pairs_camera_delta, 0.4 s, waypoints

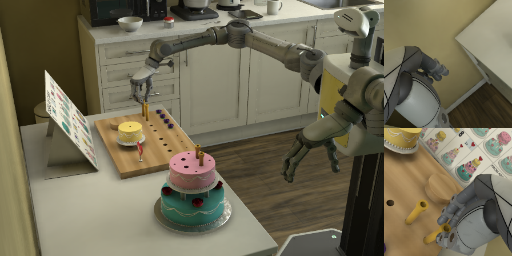R -212 -123 2118, 0 89 45, -79 28 -54, 10, tips 16 36 135, 26 62 136, 7 63 136, -11 44 71. L 278 97 1146, 0 89 45, 97 -10 21, 104, tips 9 10 133, 25 -112 135, 6 -113 135, -11 -113 131. Base. Camera 947, -1 -89 -45

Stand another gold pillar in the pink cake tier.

R: position x=+0 y=-14 z=-7 rotation rx=+0.0 ry=+0.0 rz=+0.2 grip=-10 thumb thumb_x=+1 thumb_y=+15 thumb_z=-5 index index_x=-1 index_y=-7 index_z=-3 middle middle_x=-1 middle_y=-7 middle_z=-3 ring ring_x=+0 ring_y=+0 ring_z=-5 | L: position x=+0 y=+0 z=+0 rotation rx=+0.0 ry=+0.2 rz=-0.3 | base forward=+0 left=+1 turn_left=+0.0
